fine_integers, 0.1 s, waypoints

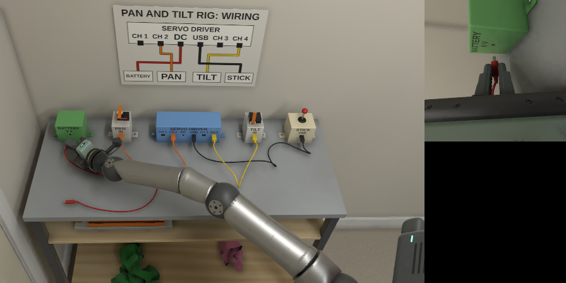R 977 69 44, 97 -2 -23, -23 -20 -95, 10. Camera 88 599 1154, 36 -57 -74, -80 -60 7
97741,6925,4397,-15382,12750,-12327,1014

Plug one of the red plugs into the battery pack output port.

98691,5652,4394,-15401,12708,-12339,0
